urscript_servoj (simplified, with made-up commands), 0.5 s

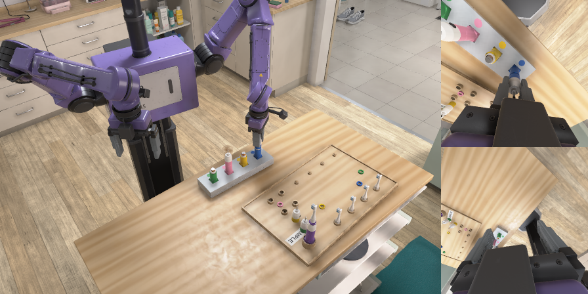R joints 152 29 46 94 109 104 -137, 475 -159 366, 0 0 -100, -57 -82 0, 94. L joints 166 30 -6 137 -42 -41 -98, 348 302 114, 0 0 -100, -63 77 0, 25. Torso joints 787. Base. Camera 1244 -270 1004, -69 32 -65, 46 89 -5
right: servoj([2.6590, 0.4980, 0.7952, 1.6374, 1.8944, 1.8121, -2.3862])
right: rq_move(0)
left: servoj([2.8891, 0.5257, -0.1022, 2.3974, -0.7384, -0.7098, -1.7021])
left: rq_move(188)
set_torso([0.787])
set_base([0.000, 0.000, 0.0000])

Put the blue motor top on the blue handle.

left: servoj([2.9072, 0.7497, -0.0659, 2.4005, -0.9264, -0.9061, -2.3099])
left: rq_move(161)
set_base([0.000, 0.000, 0.0002])
